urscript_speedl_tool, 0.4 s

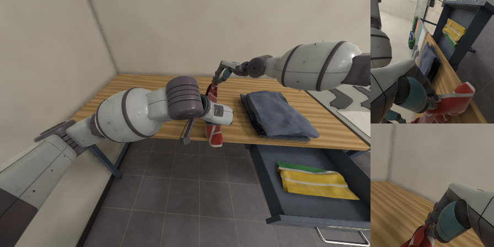R 182 341 704, -45 86 25, -22 -38 90, 0, tips 20 44 154, 31 61 154, 6 63 155. L 112 353 370, 0 78 63, -100 0 0, 0, tips 19 -52 154, 29 -65 155, 5 -64 155. Base. Head 5 45. Camera 1329, 0 71 71, 100 0 0

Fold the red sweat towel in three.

speedl(in_tool([0.004, -0.001, 0.013, 0.01, 0.01, -0.02]), a=5) # right
rq_move(255) # right
set_thumb([0.000, 0.000, 0.000]) # right
set_index([0.000, 0.000, 0.000]) # right
set_middle([0.000, 0.000, 0.000]) # right
speedl(in_tool([0.006, 0.014, 0.009, 0.00, 0.00, 0.00]), a=5) # left
rq_move(255) # left
set_thumb([0.000, 0.000, 0.000]) # left
set_index([0.000, 0.000, 0.000]) # left
set_middle([0.000, 0.000, 0.000]) # left
set_base([0.000, 0.000, 0.000])
set_head([0.00, 0.00])
